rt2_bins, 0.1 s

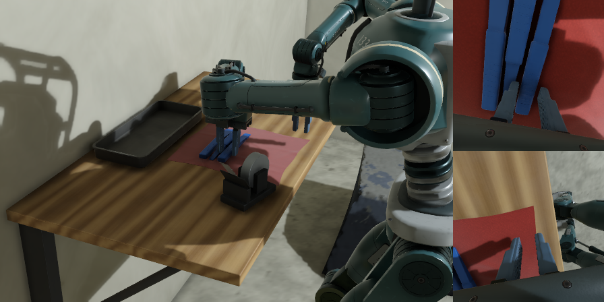R 299 -224 54, -1 0 -100, -100 1 1, 21. L 453 -75 22, 0 0 -100, -100 1 0, 30. Base. Camera -41 1168 683, 33 -83 -45, -92 -38 2

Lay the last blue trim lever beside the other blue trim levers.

0 128 128 128 128 128 128 207 128 129 133 128 128 128 186 128 128 128
